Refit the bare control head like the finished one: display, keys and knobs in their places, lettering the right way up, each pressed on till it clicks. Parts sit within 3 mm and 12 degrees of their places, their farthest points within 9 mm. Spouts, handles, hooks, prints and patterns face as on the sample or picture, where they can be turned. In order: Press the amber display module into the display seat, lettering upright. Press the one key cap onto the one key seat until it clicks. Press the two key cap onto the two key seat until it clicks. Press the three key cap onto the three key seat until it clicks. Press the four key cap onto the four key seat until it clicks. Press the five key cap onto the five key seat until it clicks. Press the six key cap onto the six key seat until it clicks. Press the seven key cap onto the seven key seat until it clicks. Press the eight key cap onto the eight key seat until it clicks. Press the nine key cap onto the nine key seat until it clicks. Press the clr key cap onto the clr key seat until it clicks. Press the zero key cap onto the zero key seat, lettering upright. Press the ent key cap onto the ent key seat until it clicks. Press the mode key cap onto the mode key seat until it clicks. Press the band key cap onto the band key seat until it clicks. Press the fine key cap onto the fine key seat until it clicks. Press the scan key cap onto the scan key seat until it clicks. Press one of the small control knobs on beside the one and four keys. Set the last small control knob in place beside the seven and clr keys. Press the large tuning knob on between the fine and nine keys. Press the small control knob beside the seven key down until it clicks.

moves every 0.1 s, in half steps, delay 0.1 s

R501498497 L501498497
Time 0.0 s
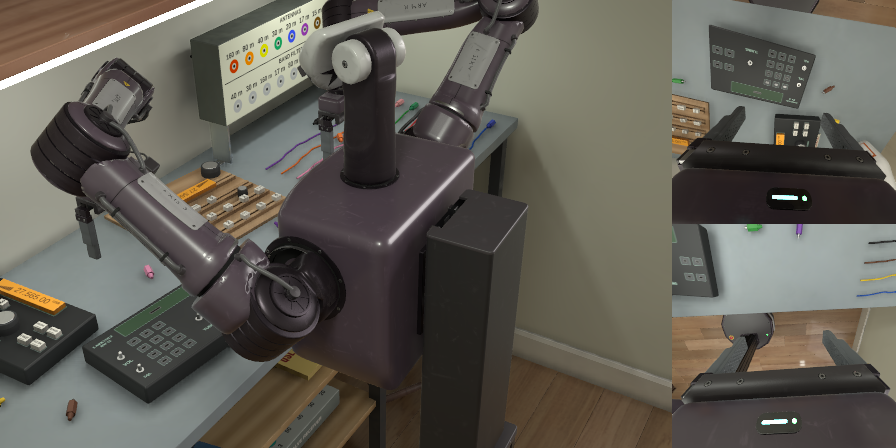C532 R496691617500600500550500586110e566609588 L401693544500600500450500414110e419614471

L500500496500502500500
L502502493500506500500
L500504489500518500500
L500510483500532500500
L501516474500552500500
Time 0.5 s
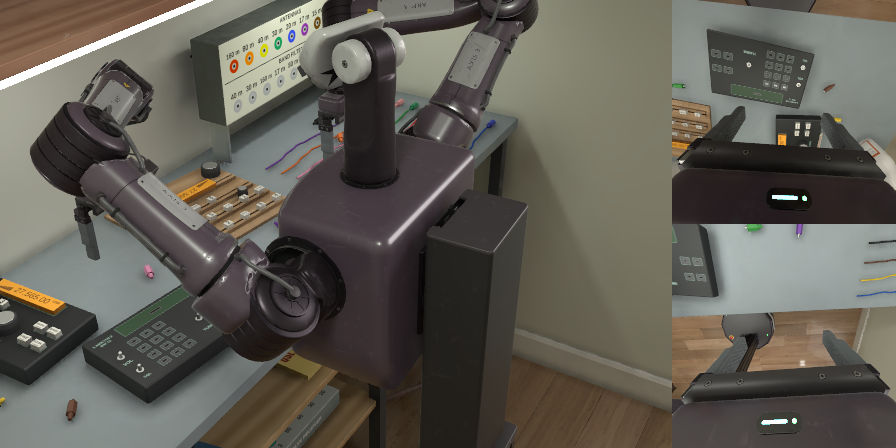C532 R496691617500600500550500586110e566609588 L401694543500600500444500417110e419614470

L500522466502570499500
L498526462502582499500e501490474
L498528460500588500500e506486476
L499526460500588500500e504490477
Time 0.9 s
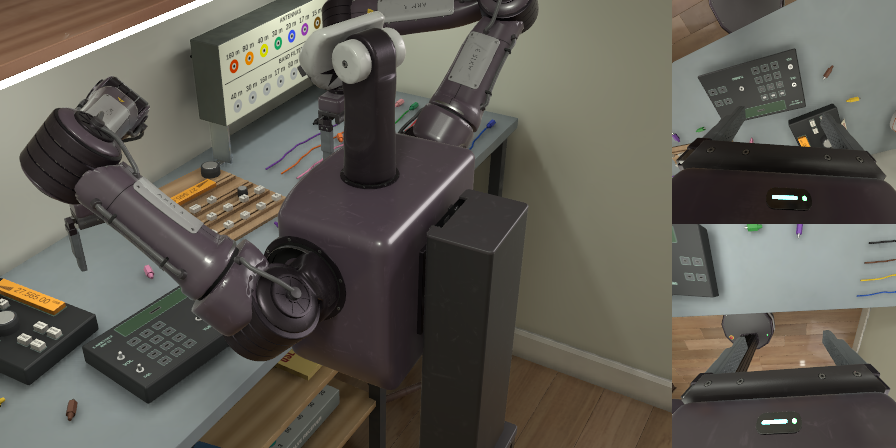C532 R496691617500600500550500586110e566609588 L400699537501600500411501455110e418612464

L500526461500588500500e495502476
L499526464500582500500e489510476
L498524467500574500500e485514478
L498518473500556500500e485514482
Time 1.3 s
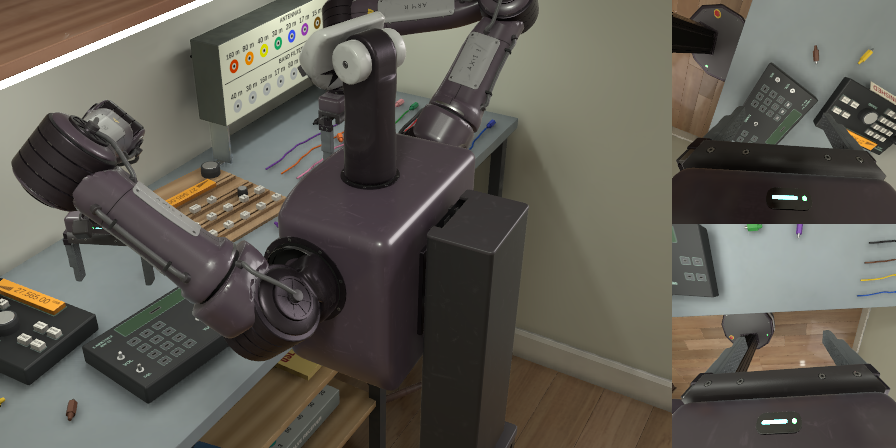C532 R496691617500600500550500586110e566609588 L400705529501600500402501520110e417612458

L501510480500536500500
L502504489500520500500
L502500495500508500500
L501500497
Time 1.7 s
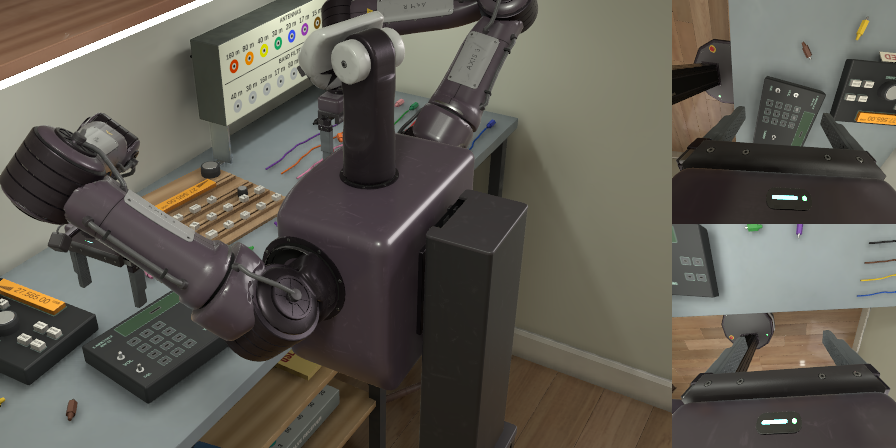C532 R496691617500600500550500586110e566609588 L400708525501600500413501549110e416614455

hold
R500498496
hold
L501498497
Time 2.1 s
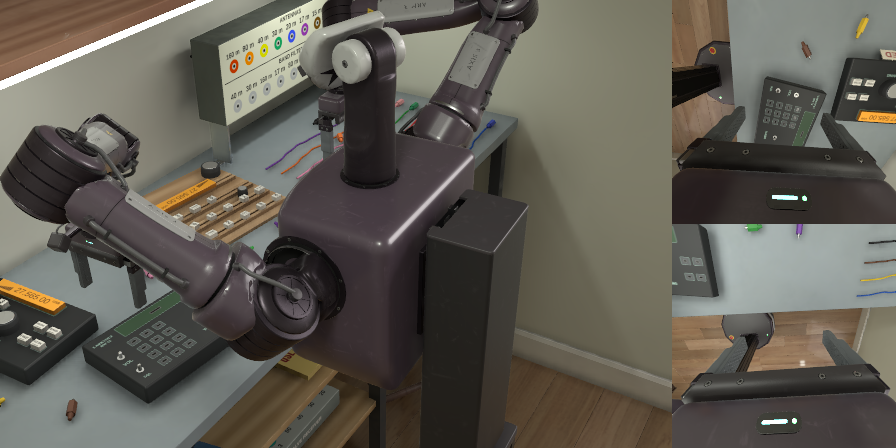C532 R496691617500600500550500586110e566609588 L400708525501600500413501550110e415614455

hold
hold
L502496495
hold
hold
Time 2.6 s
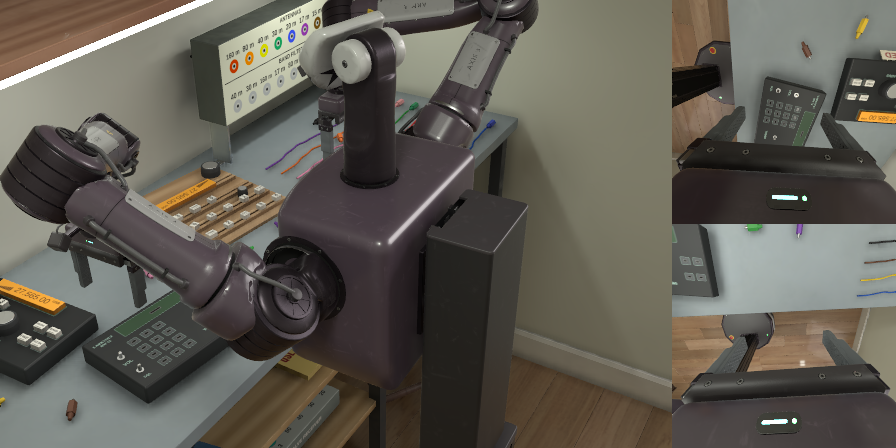C532 R496691617500600500550500586110e566609588 L400708525501600500413501550110e416613455

hold
B501496497
B502487489
B503474479
B505463470
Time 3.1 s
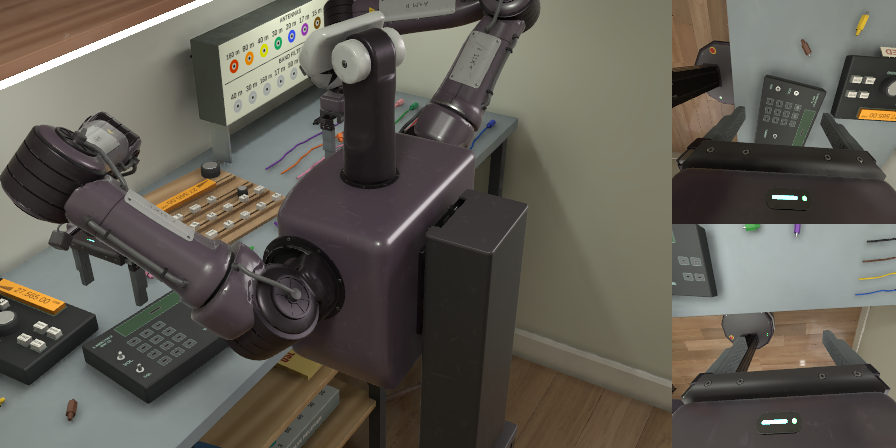C532 R498690618500600500551500586110e568609590 L401708528501600500414501551110e416613458

B506455463
B506450459
B506450458
B506453461
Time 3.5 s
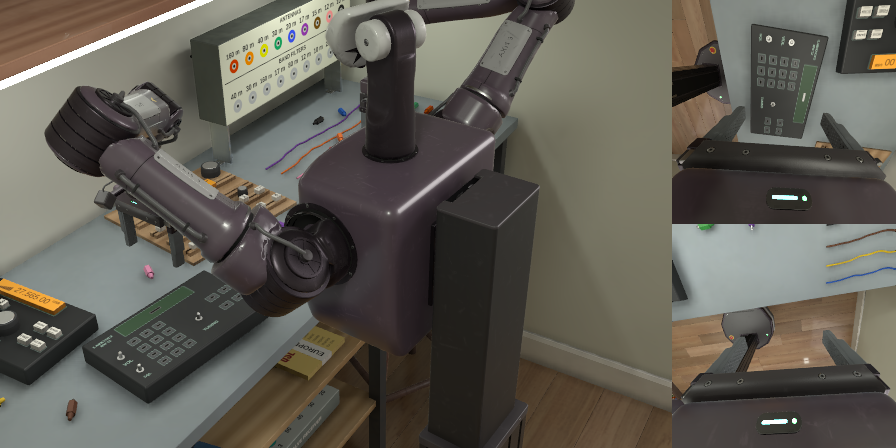C532 R521691639500600499561500580110e587609601 L414708559501600499420501560110e421613487

B505460467
B504470475
B502482484
B501493493
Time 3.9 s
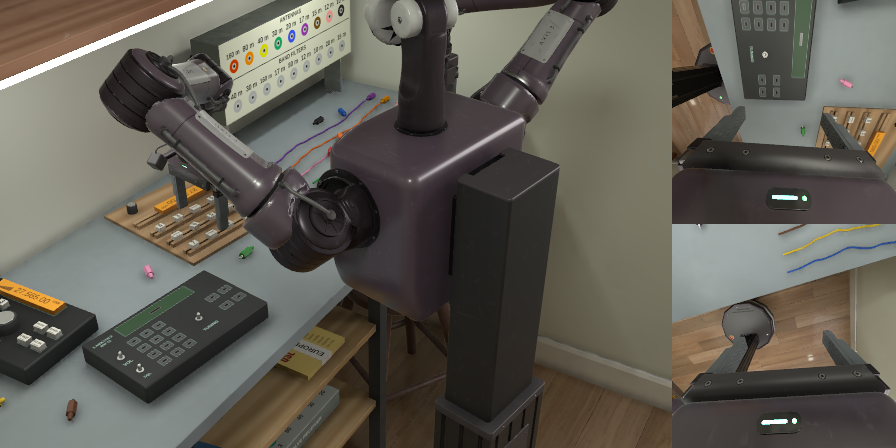C532 R544691654500600499568501573110e605609610 L430708587500600499427501568110e428613513

B503492493
B508482483
B513469471
B516459462
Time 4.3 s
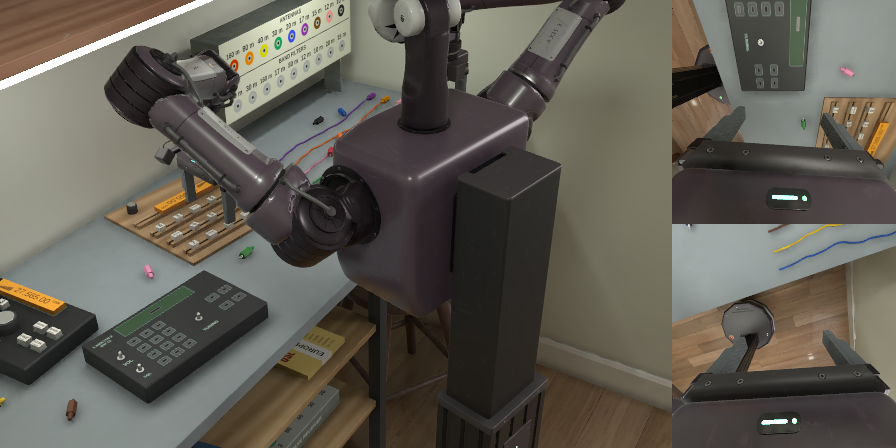C532 R548690655500600500570499571110e611609613 L431708590501600500429501570110e430613522

B518452457
B519450455
B518453457
B516460463
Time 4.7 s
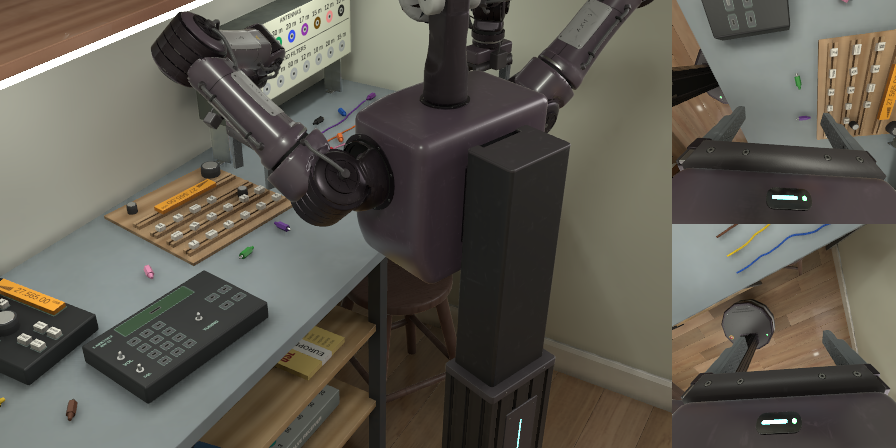C532 R573692674500600499578501562110e630609622 L450708624501600499438501578110e440613556

B512469471
B507480481
B503492492
B505493493
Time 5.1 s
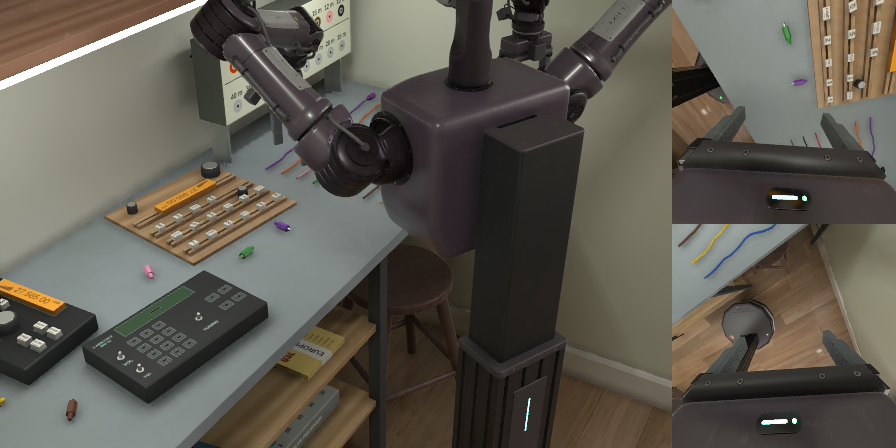C532 R597691685500600499585501553110e645609627 L469708649500600499447501585110e449613578

B513484483
B522471471
B528461461
B531454456
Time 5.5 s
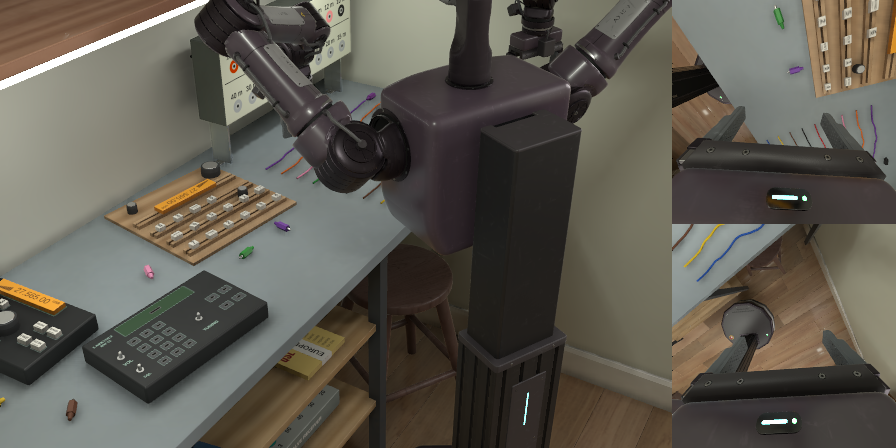C532 R601689686501600501587499550110e651609631 L472708655501600500450500587110e453614593

B532453455
B530457458
B525464464
B517475475
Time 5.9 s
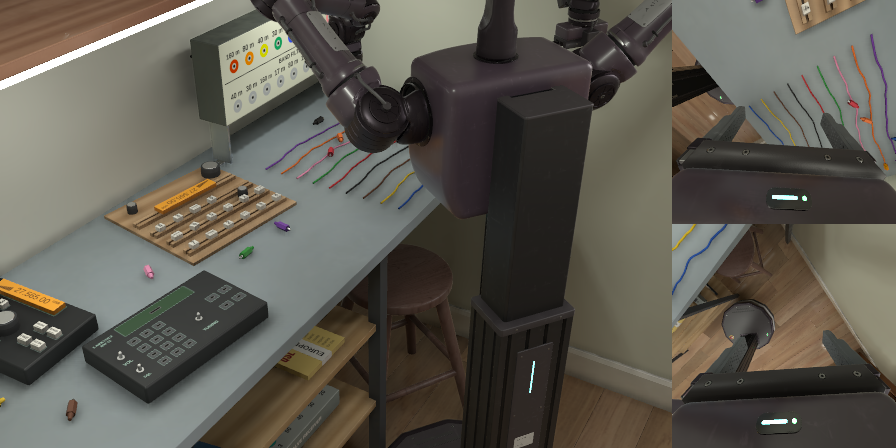C532 R634692707499600499593501536110e670609639 L501708695500600499464501593110e469613629

B509487487
hold
hold
hold
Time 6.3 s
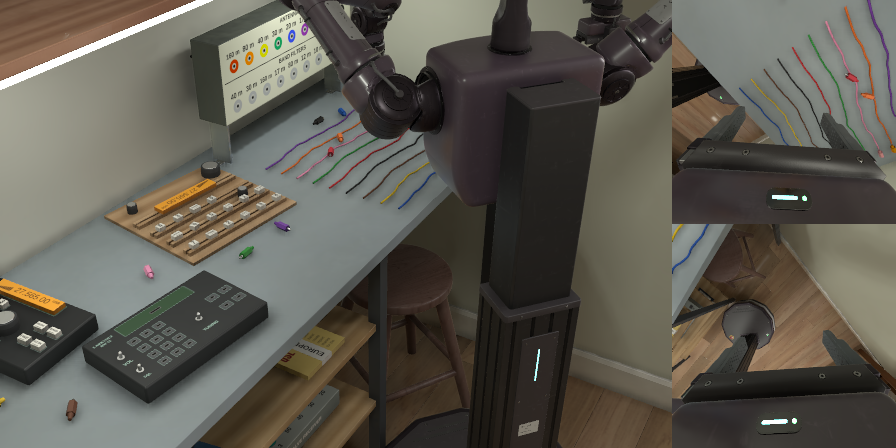C532 R644691709500600500595500532110e677609641 L511708705500600499468501595110e475613640

hold
hold
hold
hold
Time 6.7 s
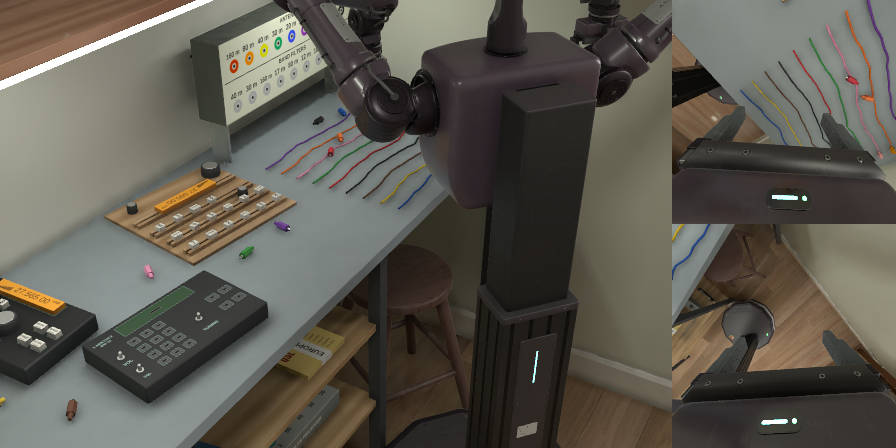C532 R643691709500600500595500532110e676609641 L510708704500600499468501595110e475613641

hold
hold
hold
R499494498 L499494498
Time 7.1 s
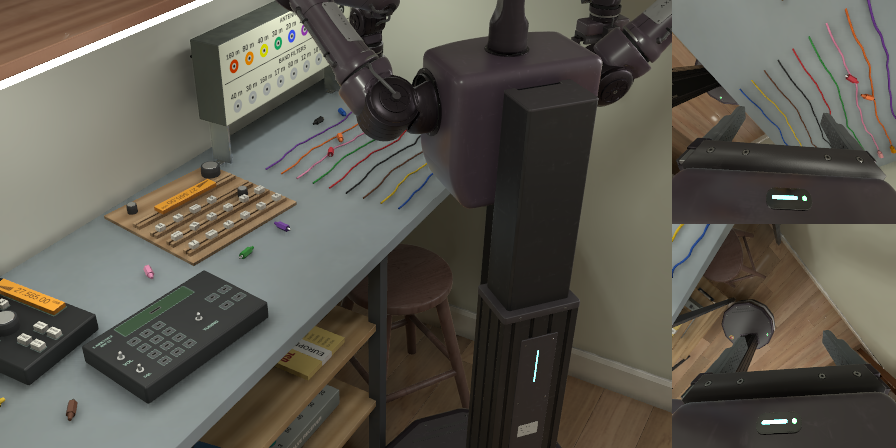C532 R643691709500600500595500532110e677609641 L510708704500600499468501595110e475613641

R502482499e498480507 L502482499e504484505
R501466497e498464507 L501466497e502466506
R499458496e500456506 L499458496e501460504
R498464494e498462507 L498464494e501466504
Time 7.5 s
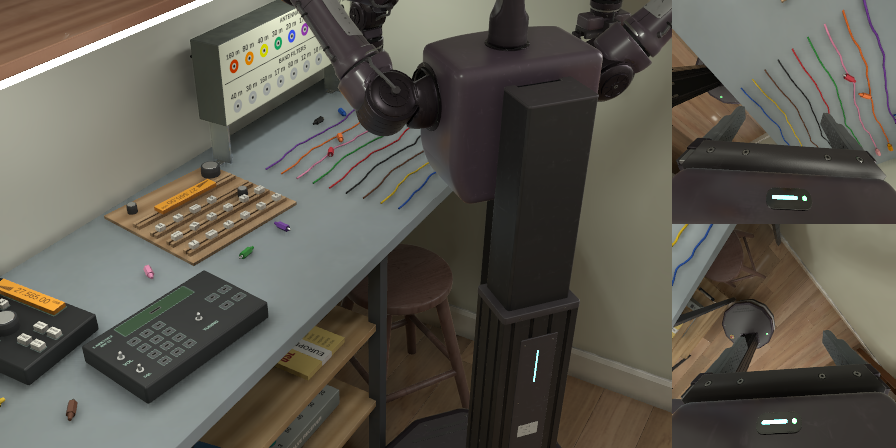C532 R643687709500600500595500532110e676605641 L510704704500600499468501595110e476609641

R499476496e498476507 L497478497e501478504
hold
R497498499 L499498498
hold
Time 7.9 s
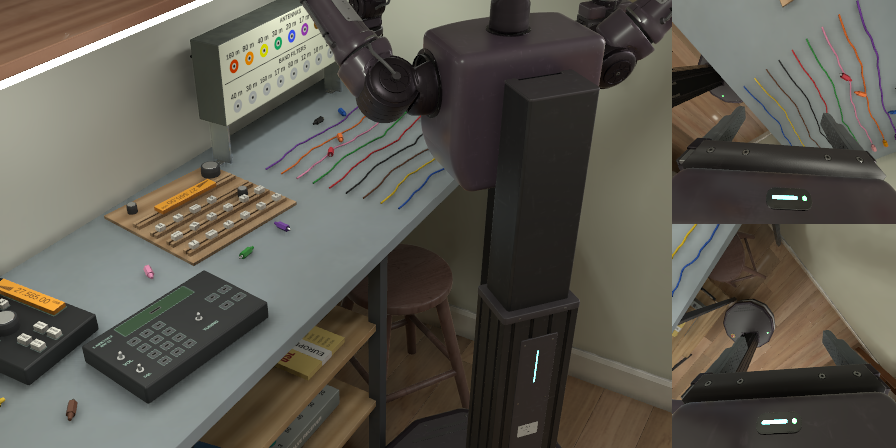C532 R643681709500600500595500532110e677600642 L510699704500600499468501595110e475604641

hold
hold
L496500495500502500500
L491502493500508500460
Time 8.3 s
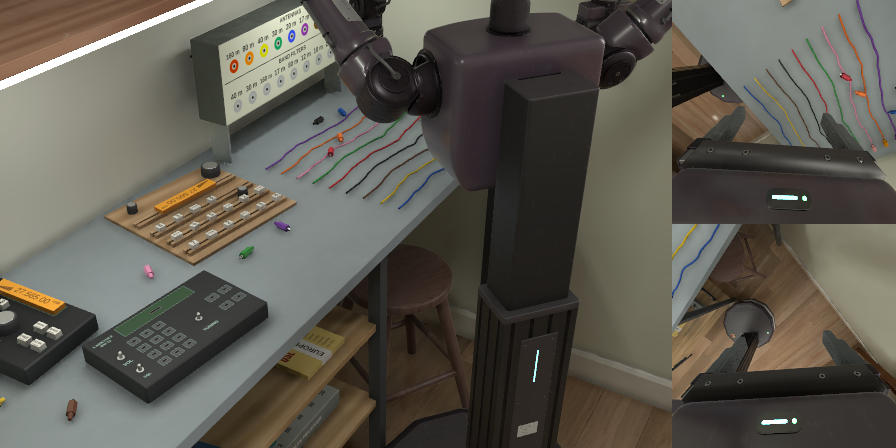C532 R643682709500600500595500532110e677600642 L510699704500600499468501595110e475604641

L476508488500518500460e483510494
L461516481500532500460e465522488
L437526470500548500500e449532479
L415532464500560500500e440538467
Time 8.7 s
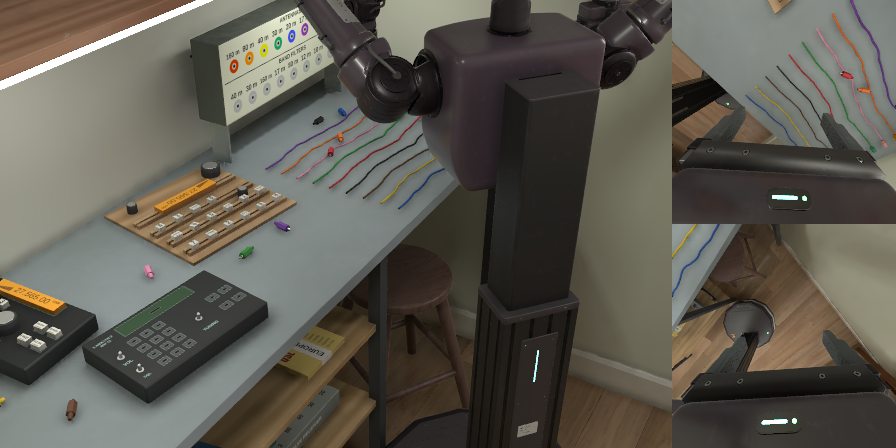C532 R643682709500600500595500532110e677600642 L506701702500600499482501598110e471606639

L401542459500568500460e441540458
L393548460500572500460e442546454
L389550461500572500471e444556453
L388552464501572502500e452554454
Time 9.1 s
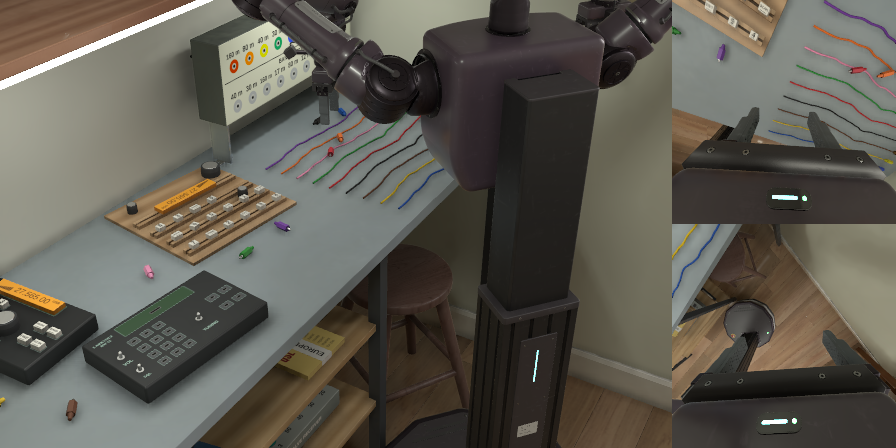C532 R643682709500600500595500532110e677600642 L484710694500600499532501595070e457616629

L387554468501574502500e460552457
L387552473500574500500e467554463
L386552475500574500500e473554468
L385552480501574502500e480552480
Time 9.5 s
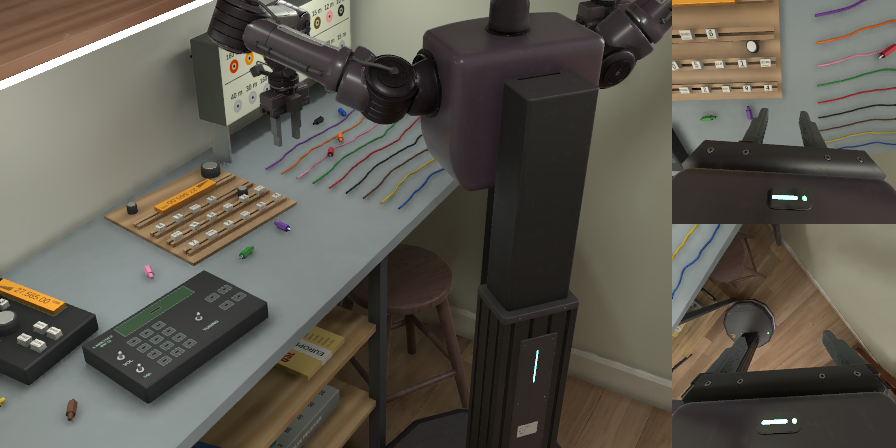C532 R643681709500600500595500532110e677600642 L462720689500600499573500568044e448628619

L387550485501574502500e486546492
L386548488500574500500e493538505
L386542492502574499500e498536516
L386536494501574502500e502534527
